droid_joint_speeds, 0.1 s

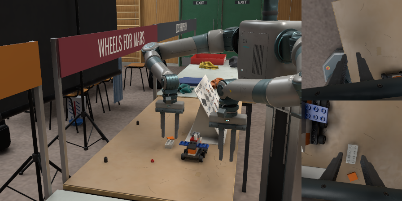R joints 79 38 -107 124 -111 76 -144, 454 -155 56, 0 0 -100, 81 -59 0, 51. L joints 79 54 -103 138 69 -80 -43, 393 239 102, -1 0 -100, 77 -63 0, 26. Torso joints 734. Base. Camera 1033 1216 623, -32 -91 -26, -94 34 -1

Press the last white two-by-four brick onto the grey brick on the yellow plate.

[0.00, 0.00, 0.00, 0.00, 0.00, 0.00, 0.00, 0.60, 0.00, 0.00, 0.00, 0.00, 0.00, 0.00, 0.00, 0.80, 0.000, 0.000, 0.000, 0.00]
